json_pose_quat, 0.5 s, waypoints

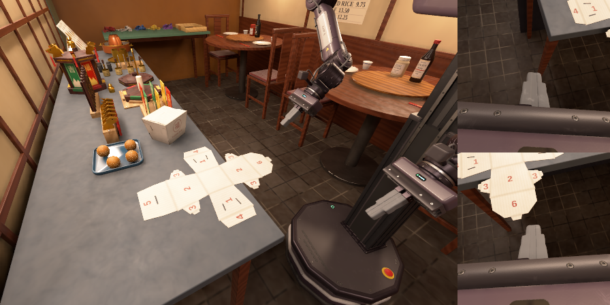R 351 -203 872, 68 5 -73, 7 -100 0, 0. L 352 190 871, 68 -5 -73, -7 -100 -1, 0. Base. Camera 734 358 1237, -23 -75 -61, -96 28 2
{"right": {"position": [0.351, -0.203, 0.872], "rotation": [0.012, -0.930, -0.033, -0.367], "gripper": 0.000}, "left": {"position": [0.352, 0.190, 0.871], "rotation": [0.011, 0.930, -0.035, 0.366], "gripper": 0.000}, "base": [0.000, 0.000, 0.000]}

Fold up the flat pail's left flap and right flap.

{"right": {"position": [0.349, -0.201, 0.873], "rotation": [0.011, -0.929, -0.033, -0.368]}, "left": {"position": [0.350, 0.192, 0.872], "rotation": [0.011, 0.930, -0.035, 0.367]}, "base": [0.018, -0.014, 0.015]}
